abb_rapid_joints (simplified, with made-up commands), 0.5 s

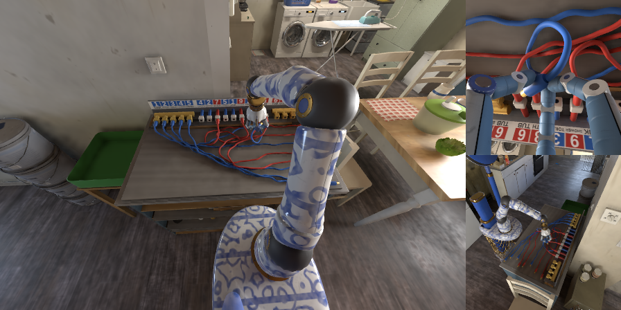R joints 16 27 25 95 -27 51 -33, 589 -13 114, 22 -15 -96, 58 81 1, 10, tips 0 -19 144, 6 9 140, -4 9 139. Torso joints 494. Base. Head -4 53. Camera 14 146 650, 60 -4 -80, -7 -100 0
MoveAbsJ [15.9,26.7,25.2,94.9,-27.2,51.3,-33.3], v10, fine, tool0;
g_MoveTo 10.3;
Set_thumb [0.0,-18.6,143.7];
Set_index [6.3,9.2,140.4];
Set_middle [-3.7,9.0,139.3];
Set_torso [494.3];
Set_base [0.0,0.0,0.0];
Set_head [-4.0,53.0];

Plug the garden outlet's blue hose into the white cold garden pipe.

MoveAbsJ [4.6,26.0,31.7,96.5,-30.5,52.0,-38.1], v300, fine, tool0;
g_MoveTo 16.2;
Set_thumb [0.0,10.1,126.5];
Set_index [-18.6,-10.4,116.6];
Set_middle [16.2,-9.6,119.4];
